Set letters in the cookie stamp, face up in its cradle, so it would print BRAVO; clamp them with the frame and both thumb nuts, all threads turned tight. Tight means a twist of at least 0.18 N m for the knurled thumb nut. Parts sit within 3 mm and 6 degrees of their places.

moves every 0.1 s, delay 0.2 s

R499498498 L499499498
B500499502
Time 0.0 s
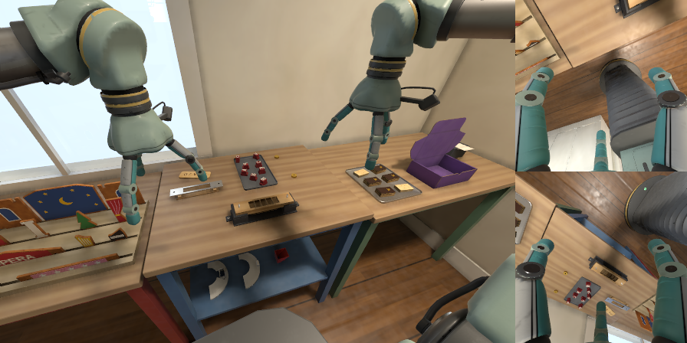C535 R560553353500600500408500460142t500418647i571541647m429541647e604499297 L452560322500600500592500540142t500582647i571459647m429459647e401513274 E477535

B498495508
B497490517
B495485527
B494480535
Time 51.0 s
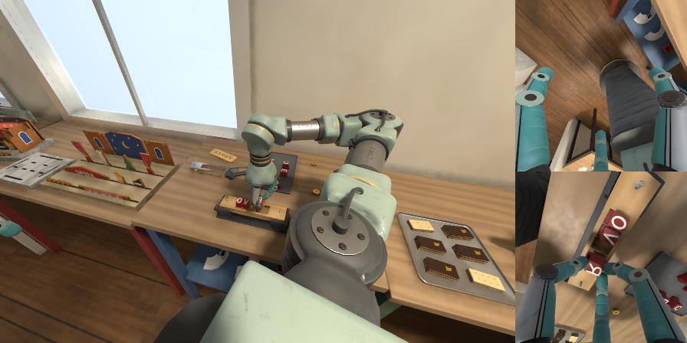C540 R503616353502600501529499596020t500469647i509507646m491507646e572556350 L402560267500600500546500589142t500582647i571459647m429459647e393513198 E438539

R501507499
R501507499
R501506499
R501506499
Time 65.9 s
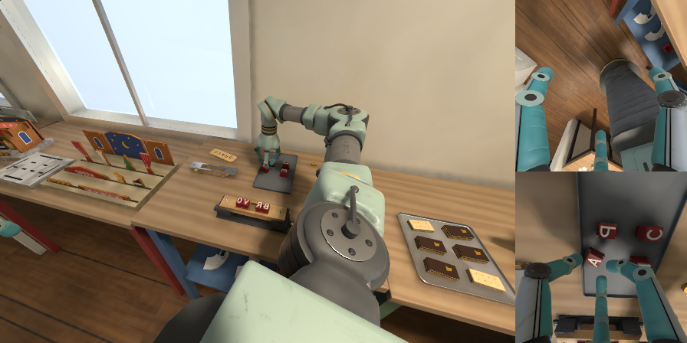C540 R511625411500600500574500433033t500461647i515508647m486509646e558557358 L402560267500600500546500589142t500582647i571459647m429459647e393513198 E438539

R501510498
hold
R500501499
hold
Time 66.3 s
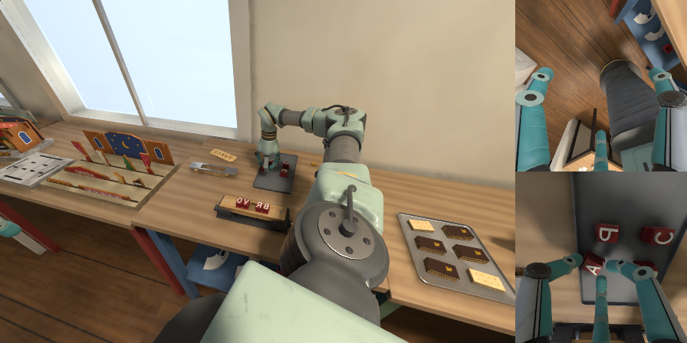C540 R511630411500600500574500433033t500461647i515508647m486509646e557557358 L402560267500600500546500589142t500582647i571459647m429459647e393513198 E438539

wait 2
Rt500504500i498499500m501499500
Rt500503501
Rt500503501i498499500
Rt500503500i497499499m502499500
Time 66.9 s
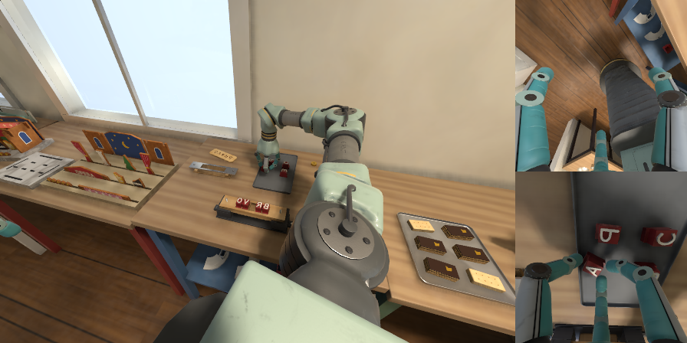C540 R511631411500600500574500433033t500461647i515508647m486509646e557557359 L402560267500600500546500589142t500582647i571459647m429459647e393513198 E438539

Rt500505500i497499499m502499500
Ri497498499m502498500
Rt500504500m502498500
Rt500505499i498498499m503498499
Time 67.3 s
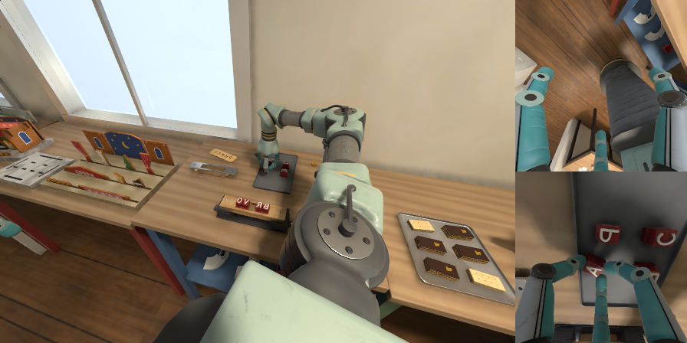C540 R511631411500600500574500433025t500467648i511507646m488507646e557557359 L402560267500600500546500589142t500582647i571459647m429459647e393513198 E438539

Rt500506499m503498499
Rt500507498i498498499m504497498
Rm503497498
Rt500507498
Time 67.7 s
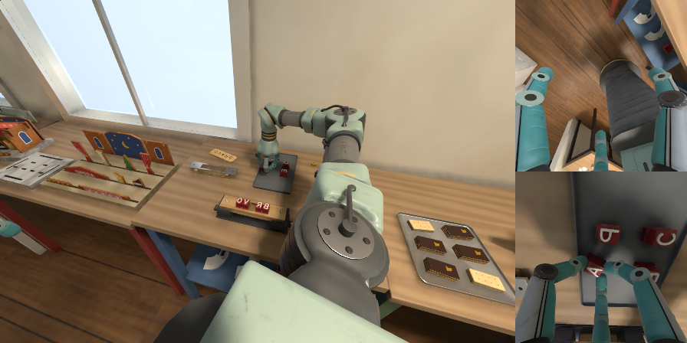C540 R511631411500600500574500433022t500469648i511507646m489507646e557557358 L402560267500600500546500589142t500582647i571459647m429459647e393513198 E438539

hold
hold
R500487498
R500476496500501500500
R497463487500506500500
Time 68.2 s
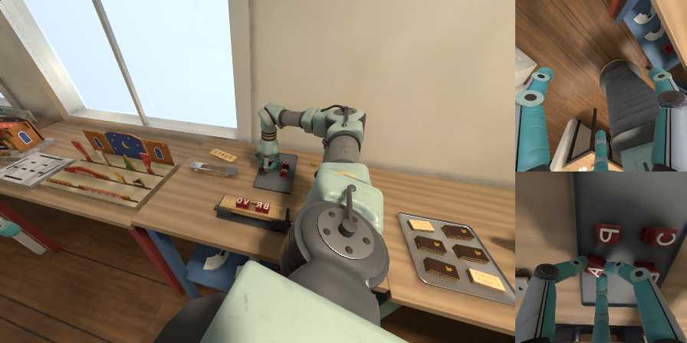C540 R511631411500600500574500433021t500470647i511507646m490507646e557557358 L402560267500600500546500589142t500582647i571459647m429459647e393513198 E438539

R494458474500512500500
R490463456500522500500
R486471441501531500500
R484479431501540500500
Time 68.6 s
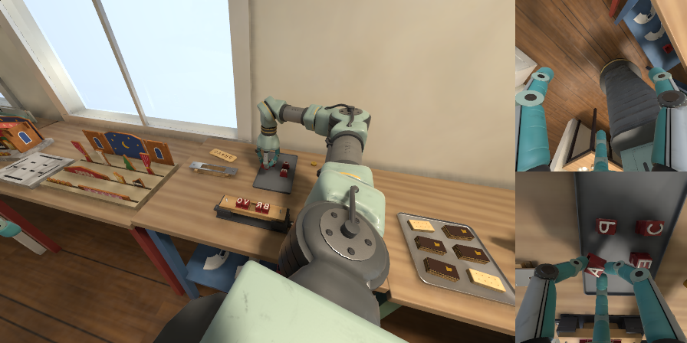C540 R510623408500600500571500430021t500470647i511507646m490507646e559557357 L402560267500600500546500589142t500582647i571459647m429459647e393513198 E438539

R482483426501545500500
R482485425500549500500
R482488424500549500500e505505496
R482490425499547500500e500504499
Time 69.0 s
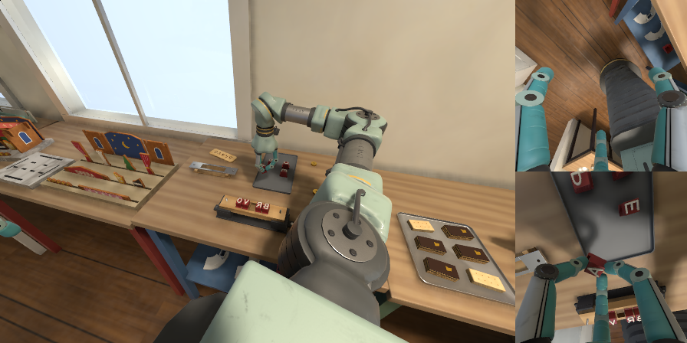C540 R505615390500600501542501409021t500470647i511507646m490507646e567558354 L402560267500600500546500589142t500582647i571459647m429459647e393513198 E438539

R482494426499543500500e496504502
R484497431499536500500
R486501439499527500500
R489503451499517500500
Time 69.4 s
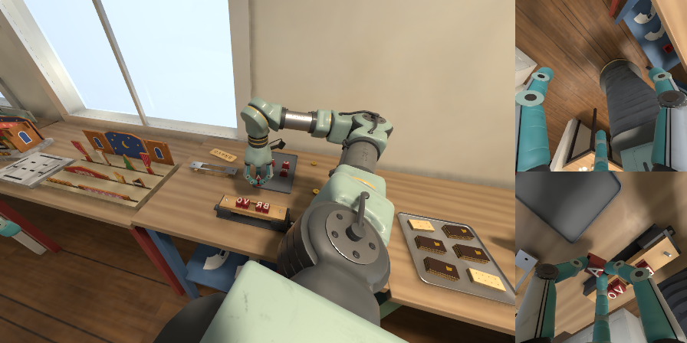C540 R500612368501600502494502400021t500470647i511507646m490507646e568559353 L402559267500600500546500589142t500582647i571459647m429459647e393513198 E438539

R492503463
R495502476
R498501487500501500500
hold
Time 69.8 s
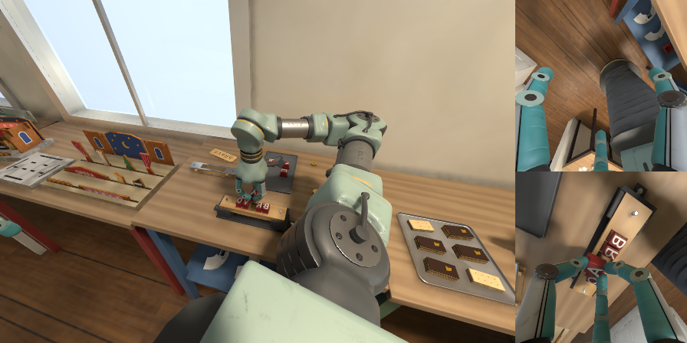C540 R496613352501600501471501404021t500470647i511507646m490507646e566558354 L402560267500600500546500589142t500582647i571459647m429459647e393513198 E438539

hold
hold
hold
R500499499
R500501499
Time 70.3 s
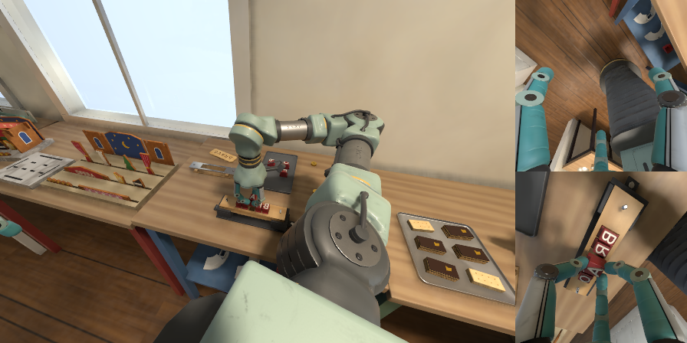C540 R495614349501600501470501405021t500470647i511507646m490507646e565558355 L402560267500600500546500589142t500582647i571459647m429459647e393513198 E438539

R500503499
R500505499
R500506499
R500506499
R500506499
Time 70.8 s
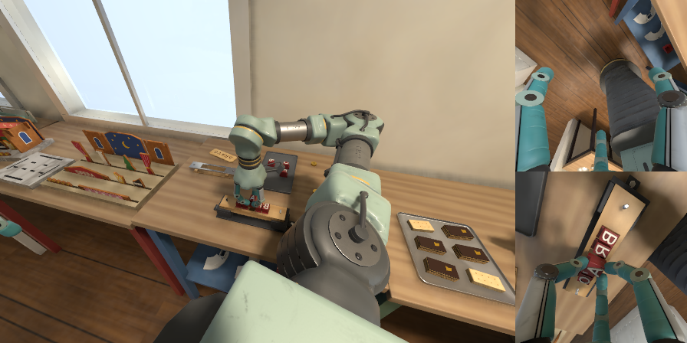C540 R495615349501600501470501404021t500470647i511507646m490507646e565558355 L402560267500600500546500589142t500582647i571459647m429459647e393513198 E438539

R500506499
R500506499
R501506499
R501506499
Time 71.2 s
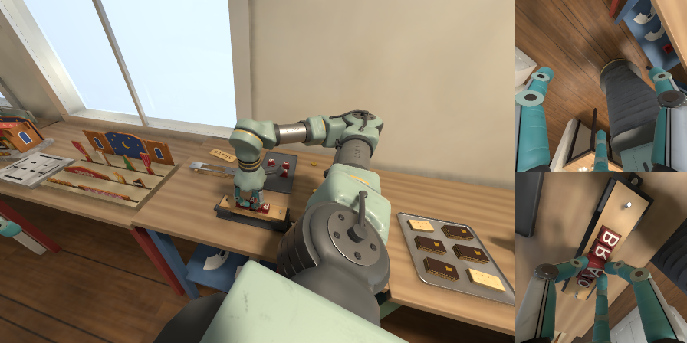C540 R495618349501600501470501404021t500470647i511507646m490507646e564558355 L402560267500600500546500589142t500582647i571459647m429459647e393513198 E438539

R501506499
R501506498
R500507498
hold
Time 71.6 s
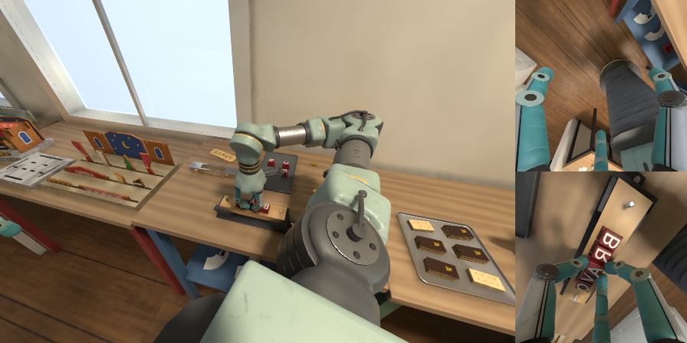C540 R495620349501600501470501404021t500470647i511507646m490508646e565558355 L402560267500600500546500589142t500582647i571459647m429459647e393513198 E438539

R500503499
hold
hold
hold
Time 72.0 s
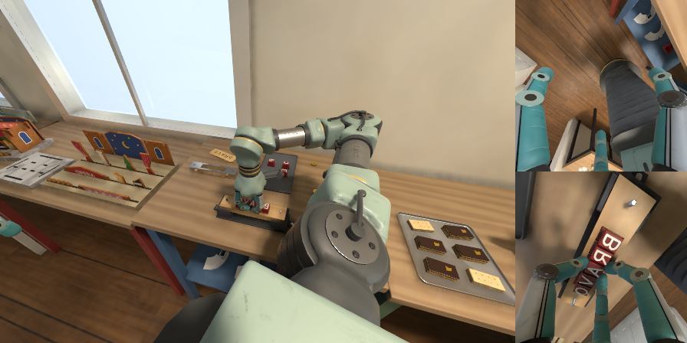C540 R495622349501600501470501404021t500470647i511507646m490508646e564558355 L402560267500600500546500589142t500582647i571459647m429459647e393513198 E438539

Rt500497500i502501500m498501500
Rt500498499
Rt500498499
Rt500497500i502501500m498501500
Rt500495500i502501500m498501500
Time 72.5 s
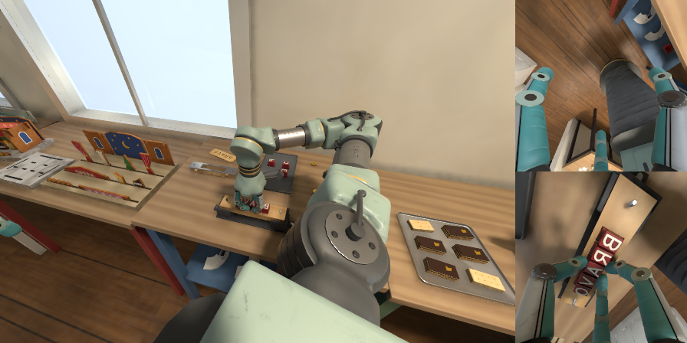C540 R495622349501600501470501404025t500468647i512508646m489508646e564558355 L402560267500600500546500589142t500582647i571459647m429459647e393513198 E438539

Rt500495500
Rt500495500
Rt500496500m499500500
Rt500498500m499499500
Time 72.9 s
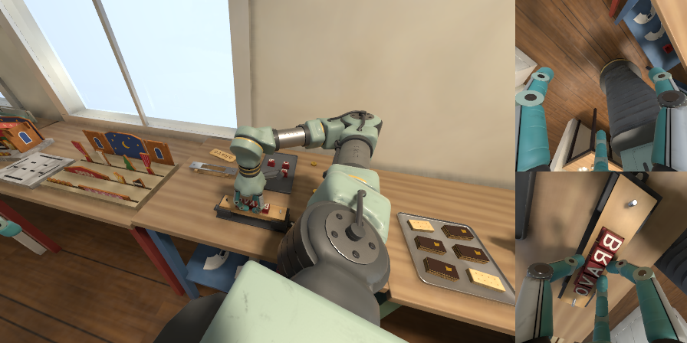C540 R495622349501600501470501404031t500463647i514509646m487509646e564558355 L402560267500600500546500589142t500582647i571459647m429459647e393513198 E438539

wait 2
R501488498t500503500i518509501m482510501
R499479501t500494500i525513501m475514501
R490475513t500490500i525514500m475514500
R479479529500499500500
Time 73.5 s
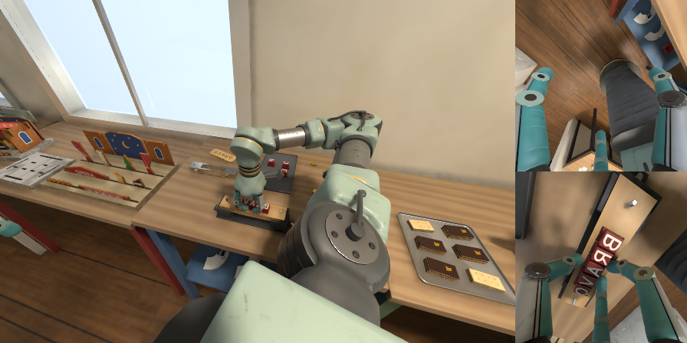C540 R495622349501600501470501405037t500461647i517511647m483511647e564558355 L402560267500600500546500589142t500582647i571459647m429459647e393513198 E438539

R468488544
R461496553499499500500
R458502558500498500500
R457504559500498501500e451487516
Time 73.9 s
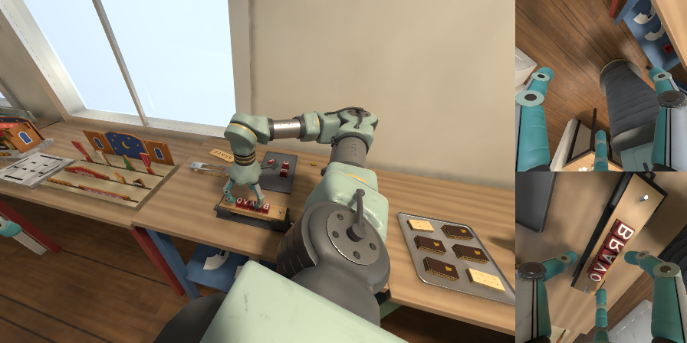C540 R490615356501600501471501404080t500452647i541524647m459524647e560557357 L402560267500600500546500589142t500582647i571459647m429459647e393513199 E438539

R457505560501498501500e449486514
R458505559501498501500
R458505560501498501500
R457505560
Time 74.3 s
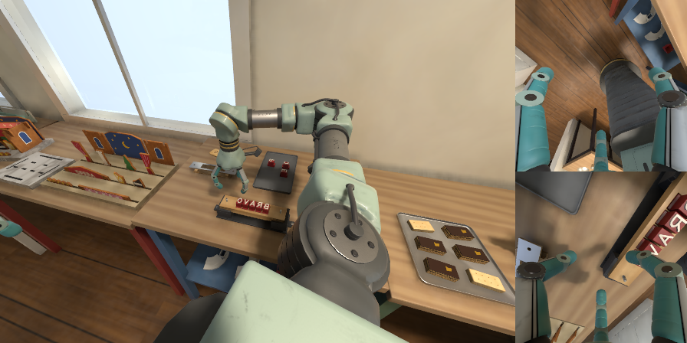C540 R479617377501600499472500404082t500451647i542525647m458525647e548553365 L403560271500600500547500589142t500582647i571459647m429459647e394513202 E438539

R457506560501498501500
R458507558
R462508553
R467508546
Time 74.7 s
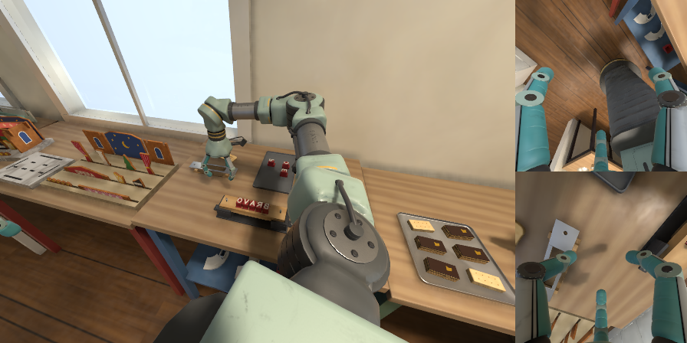C540 R466619395501600499474500403082t500451647i542525647m458525647e530550368 L403560271500600500546500589142t500582647i571459647m429459647e394513202 E438539

R475508535
R482507525501499500500
R490504515
R495501507
